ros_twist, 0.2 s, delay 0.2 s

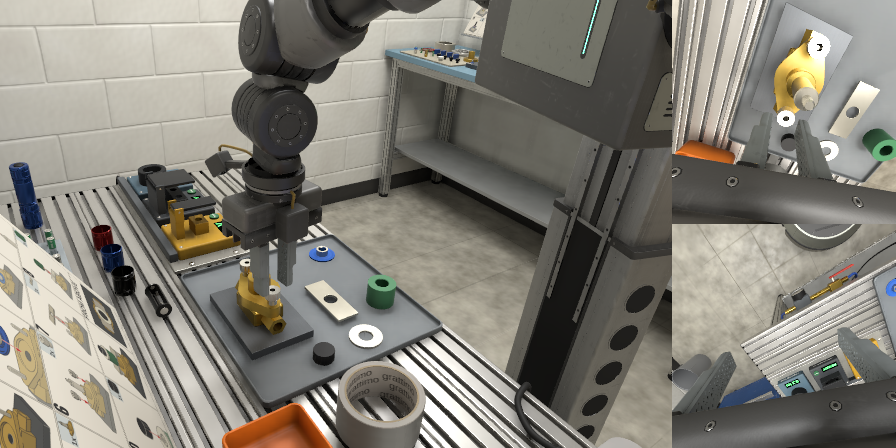R 412 -330 1129, 0 0 -100, 0 100 0, 110. L 559 135 957, 0 0 -100, -90 -44 0, 25. Base. Camera 656 652 1325, -28 -83 -48, -96 29 6

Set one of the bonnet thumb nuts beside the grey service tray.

right_twist: {linear: {x: 0.000, y: 0.000, z: 0.000}, angular: {x: 0.00, y: 0.00, z: 0.00}}
right_gripper: {position: 0.110}
left_twist: {linear: {x: 0.002, y: -0.004, z: -0.036}, angular: {x: 0.01, y: 0.00, z: -1.76}}
left_gripper: {position: 0.025}
cmd_vel: {linear: {x: 0.000, y: 0.000}, angular: {z: 0.00}}
